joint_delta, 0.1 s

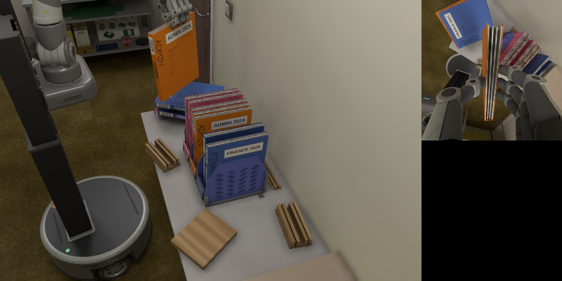R joints -64 6 -78 98 -30 91 27, 507 -115 609, 3 -15 -99, 38 -91 15, 21, tips 0 -25 176, 30 19 178, 0 20 177, -30 20 178. Torso joints 867. Base. Camera -14 -1356 1181, 36 65 -67, 88 -48 1

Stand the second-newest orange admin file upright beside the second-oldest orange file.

R546520471451487570456485t500514495i500493498m500493498r500491497 B500500500
